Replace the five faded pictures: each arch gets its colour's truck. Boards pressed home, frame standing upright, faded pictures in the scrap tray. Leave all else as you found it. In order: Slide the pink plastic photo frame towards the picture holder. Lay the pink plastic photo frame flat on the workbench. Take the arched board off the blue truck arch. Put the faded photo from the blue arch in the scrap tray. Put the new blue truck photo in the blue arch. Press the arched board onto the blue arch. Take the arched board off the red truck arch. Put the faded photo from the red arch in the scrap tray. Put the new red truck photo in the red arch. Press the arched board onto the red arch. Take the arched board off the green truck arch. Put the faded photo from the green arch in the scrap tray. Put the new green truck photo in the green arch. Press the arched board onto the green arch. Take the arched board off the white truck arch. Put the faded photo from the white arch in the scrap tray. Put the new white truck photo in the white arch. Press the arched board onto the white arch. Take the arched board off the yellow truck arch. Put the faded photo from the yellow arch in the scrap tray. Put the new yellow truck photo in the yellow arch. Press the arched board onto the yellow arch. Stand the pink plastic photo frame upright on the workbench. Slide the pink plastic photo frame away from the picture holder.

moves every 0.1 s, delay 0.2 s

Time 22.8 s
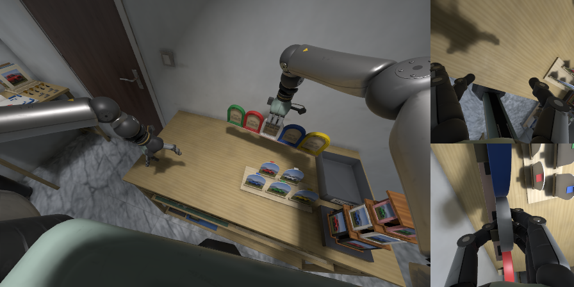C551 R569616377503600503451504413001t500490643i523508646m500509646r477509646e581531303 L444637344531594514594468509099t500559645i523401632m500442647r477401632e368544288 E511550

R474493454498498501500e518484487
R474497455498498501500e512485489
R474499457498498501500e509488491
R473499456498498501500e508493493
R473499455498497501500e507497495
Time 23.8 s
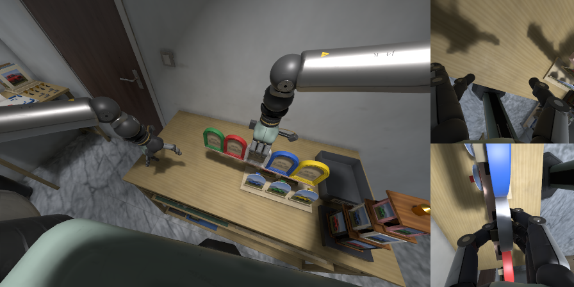C551 R541612332500600499458499409001t500490643i523508646m500508646r477509646e597515291 L444637344531594514594468509099t500559645i523401632m500442647r477401632e368544289 E511550

R476513460498498501500e492508508
R480524465498498501500e491514511
R486535475498498501500e490522514
R492543486498498501500e491528515
R497547493499498501500e492532514
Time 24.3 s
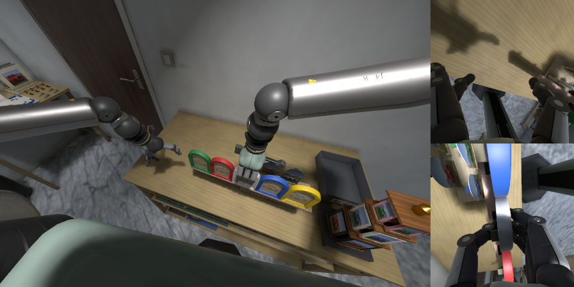C550 R528620312499600495462495407001t500490643i523508646m500508646r477509646e595519295 L444637344531594514594468509099t500559645i523401632m500442647r477401632e369544289 E511550

R500548497500498501500e495538512
R501547498
R501545498
R501535498500500500500
R501523498t500523487i500483491m500482490r500483491
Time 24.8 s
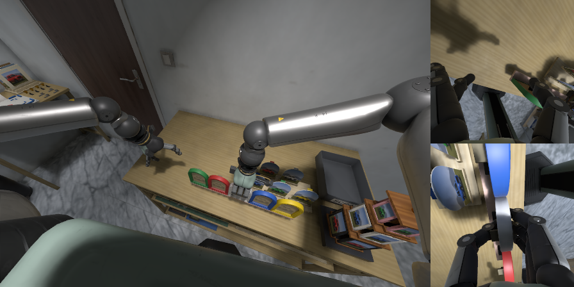C551 R526648309498600493465493407001t500490643i523508646m500508646r477509646e591537301 L444637344531594514594468509099t500559645i523401632m500442647r477401632e368544289 E511550

R501512500
R501506501
hold
R501500499
hold
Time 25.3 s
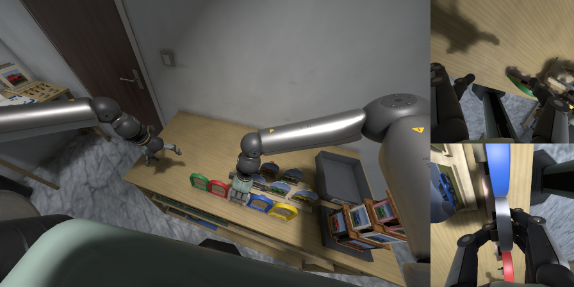C551 R526658310498600493465493407001t500490643i523508646m500508646r477509646e589547303 L444637344531594514594468509099t500559645i523401632m500442647r477401632e368544289 E511550

hold
R501501499t500512494i500491496m500490495r500491496
R501499499t500499500i500499500m500499500r500499500
Ri500501500m500501500r500501500
R501499499
Rt500500499i500501500m500501500r500501500
R501499499t500499500
Rt500495500i500505499m500505499r500505499
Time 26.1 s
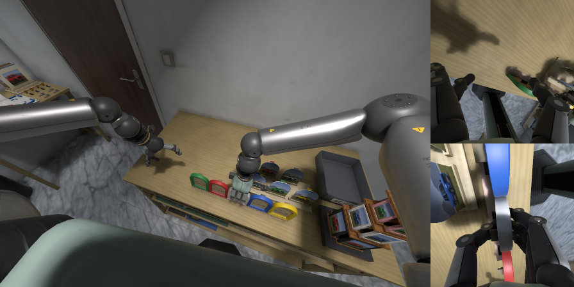C551 R526658310498600493465493407005t500488643i523510646m500510646r477510646e589547303 L444637344531594514594468509099t500559645i523401632m500442647r477401632e369544289 E511550

Rt500489501i500511500m500511500r500511500
Rt500484501i500514500m500513500r500514500
R501498499t500485502i500514501m500514501r500514501
R501495499t500486501i500513500m500513500r500513500
R501490498t500487500i500512500m500513500r500512500
R501481498t500488500i500512500m500512500r500511500
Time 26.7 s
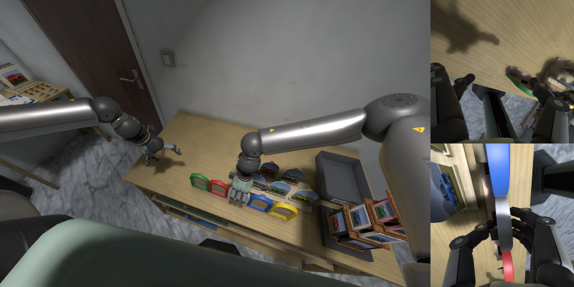C551 R526658310498600493465493407030t500475644i523523646m500522646r477523646e589546303 L444637344531594514594468509099t500559645i523401632m500442647r477401632e369544289 E511550

R500472499t500492500
R500467499e503476496
R501468499
R501479499
Rr500501500
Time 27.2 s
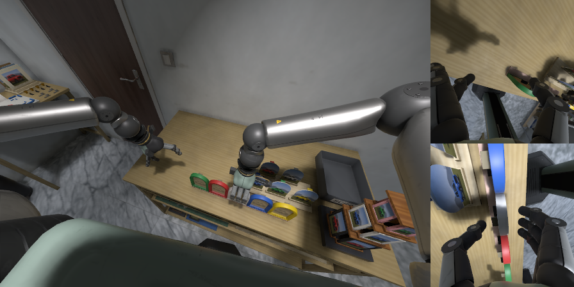C551 R526646310498600493465493407059t500461645i523537647m500537647r477537646e591539302 L444637344531594514594468509099t500559645i523401632m500442647r477401632e368544289 E511550

hold
hold
hold
hold
R500500499
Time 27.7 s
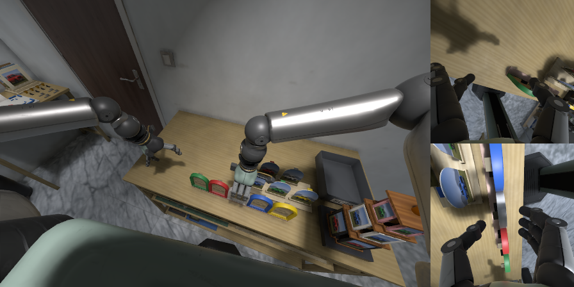C551 R527641310498600493465493407060t500460645i523538647m500538647r477538646e592535301 L444637344531594514594468509099t500559645i523401632m500442647r477401632e368544289 E511550

hold
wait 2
Rt500498501i500504501m500502501r500504501
Rt500489503i500515501m500511502r500517502
Rt500479503i500542496m500523502r500537499
Rt500470500i500552488m500531500r500556485
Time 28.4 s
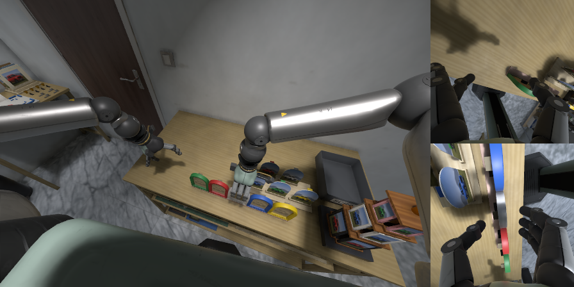C551 R526641310498600493465493407062t500459645i523540647m500539647r477540647e591535301 L444637344531594514594468509099t500559645i523401632m500442647r477401632e369544289 E511550

Rt500472498i500544486m500526498r500543485
Ri500527486r500529484
Ri500514490r500514490
Ri500507494r500507495
Rt500499499i500504496r500504497
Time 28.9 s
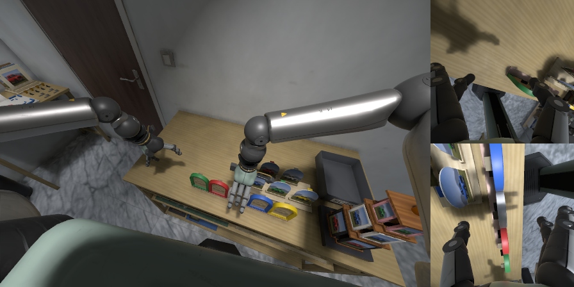C551 R526641310498600493465493407126t500426646i523598633m500572647r477597634e591535301 L444637344531594514594468509099t500559645i523401632m500442647r477401632e369544289 E511550

R507499503501498500500t500503500m500497500 L507500497
R518498509502495500500t500507500m500494500 L517502493e507504511
R531495513504489500500t500509500i500503497m500491500 L528504489
R542491515506482501500t500510499m500490499 L538505486500501500500
R547486512507478502500t500509499m500491499 L543505485
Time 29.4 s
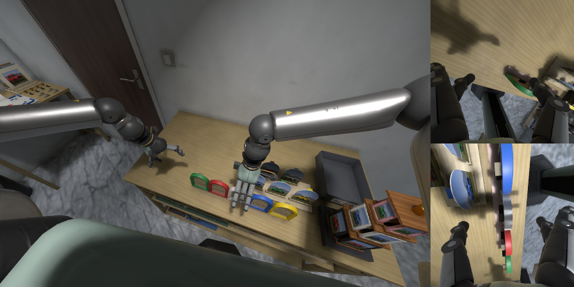C550 R532641313499600495470495405122t500429646i523598633m500569647r477603629e594534300 L449638343531594514594468509099t500559645i523401632m500442647r477401632e370545291 E511550

R549483508508477504500t500502500m500495501e546486464 L544506484
R548482502507477505500t500513502i500502499m500477502r500497502e550489456 L539506485
R547482497507477506500t500497500i500504496m500499500r500499500e548495450 L531505487500501500500
R546483491507476505500t500500499r500501499e547499444 L520503491
R546485485508476504500t500499499i500503497m500503499r500502498
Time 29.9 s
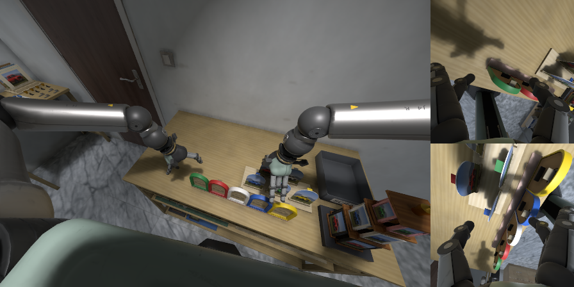C551 R556633318492599507511508401093t500440646i523599632m500551648r477601631e616528282 L470641335531594513594468508099t500559645i523401632m500442647r477401632e381544305 E511550

R541492478510477502500t500501499m500505499e542522435 L501499498
R535501470512478500500t500502499e536535432
R527512465513479497500e526537436
R516523463514480494500e516535445
R507528466511485493500e510530457
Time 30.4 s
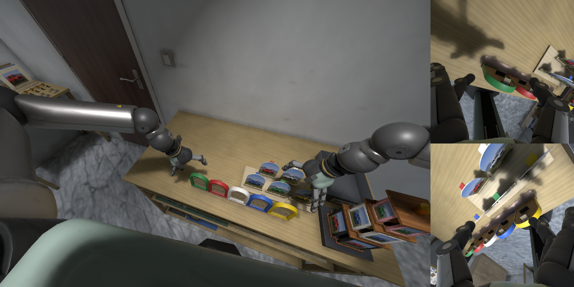C550 R578629308482596520550527418099t500440645i523602629m500557647r477602629e640535248 L473641334531594513594468508099t500559645i523401632m500442647r477401632e384544310 E511550

R500527473506492495500e505523476
R497519483e501512490
R498509492e500503498
R499501499501500500500
hold
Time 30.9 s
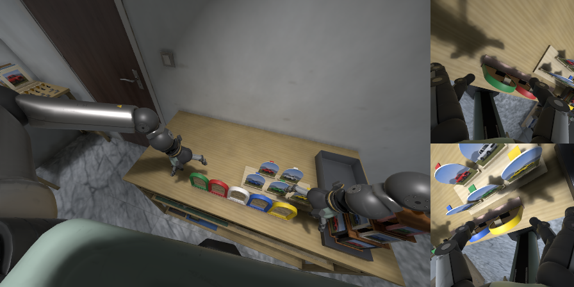C550 R581642295485594530566532432100t500440645i523602629m500558647r477602629e645550228 L473642334531594513594468508099t500559645i523401632m500442647r477401632e385544310 E511550

hold
R500514499 L502514498
R499528501e499510510 L504528497501499500500
R498532502499500500500e500512514 L505532497
R495527502 L506528497
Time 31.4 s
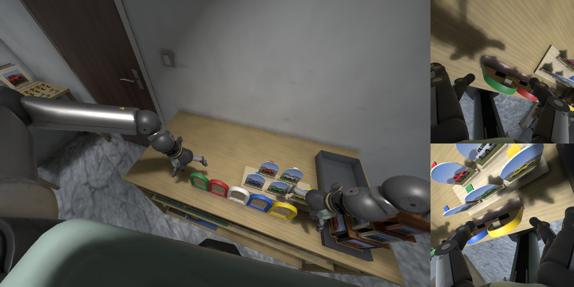C550 R581646295485594531566532433100t500440645i523602629m500558647r477602629e645550228 L474646334531594513594468508099t500559645i523401632m500442647r477401632e385546311 E511550

R492518502 L508520497
R489511502 L510513494
R487505503 L512506494
R486502503 L512502494
R492500503 L508499497
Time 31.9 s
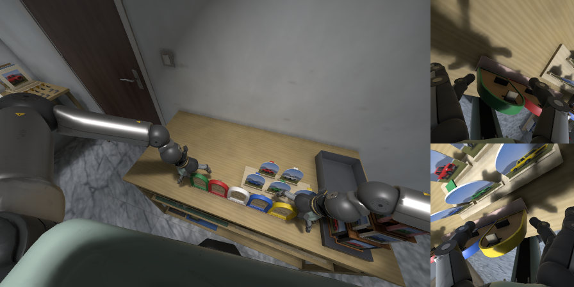C550 R577657296485594530566532432100t500440645i523602629m500558647r477602629e644555236 L479658332531594514594468508099t500559645i523401632m500442647r477401632e391553315 E511550

hold
R498499499m500495501 L501499498m500505501
Lm500506501
Rm500494501 Lm500507502
Rm500493501 L501499498m500508502
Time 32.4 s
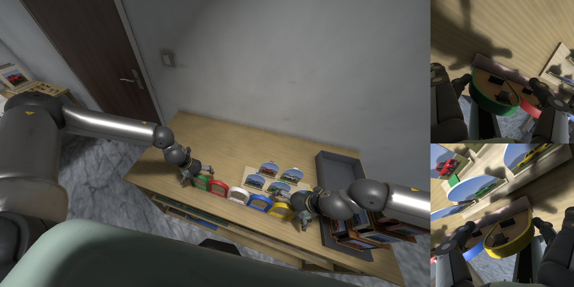C550 R575658297486594530567531432104t500441645i523602629m500562646r477602629e643556241 L481658331530594515595469508104t500559645i523401632m500437646r477401632e394554317 E511550

R497499500m500492501 L502499498m500509502
R495499499m500491501 L503499496m500510502
R494498496500499501500m500490502 L502499493499500500500m500511502
R492498493m500489502 L501499489499501500500m500513502
R491498488499498501500m500487502 L500498485499502499500m500514502
R490499484499498501500m500485502 L498499481498502499500m500516502
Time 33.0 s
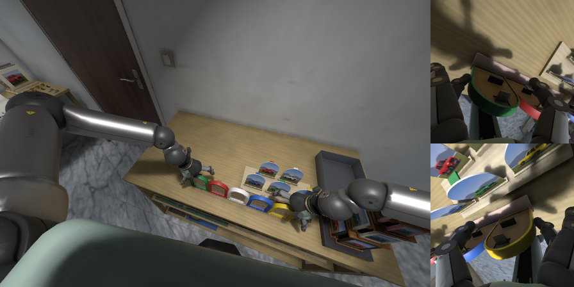C550 R574658297486595529567531433106t500440645i523602629m500564645r477602629e643556242 L481658330529595514595469508106t500559645i523401632m500436646r477401632e395554318 E511550

R488501479498497501500m500483503 L496501476498502500500m500518502
R486503475498497501500m500481503 L495504472498503501500m500519502
R486507475498497501500m500480503 L495507471497504501500m500520502
R487511477498497501500m500478503 L496511473497504500500m500521502
R488516482497496501500m500476503 L498517478497504500500m500522502
